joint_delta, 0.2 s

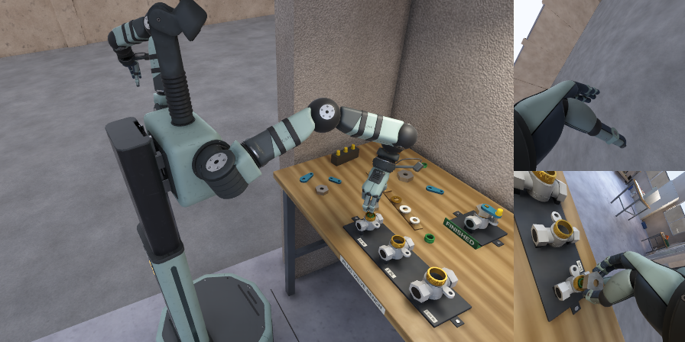R joints 114 5 -43 59 -82 -75 -152, 470 -367 112, 6 7 -100, -96 -29 -8, 31, tips 12 17 104, 20 60 105, 5 62 105, -8 36 47. L joints 167 10 -115 111 -43 -23 -7, 75 630 319, 0 3 -100, -31 -95 -2, 81, tips 13 10 103, 18 -89 104, 3 -89 105, -11 -90 102. Torso joints 719. Base. Camera -192 -861 810, 39 71 -58, 85 -52 -7

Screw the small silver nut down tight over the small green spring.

R497495490502496509500485t502517496i498492498m499491497r500500500 B500500500
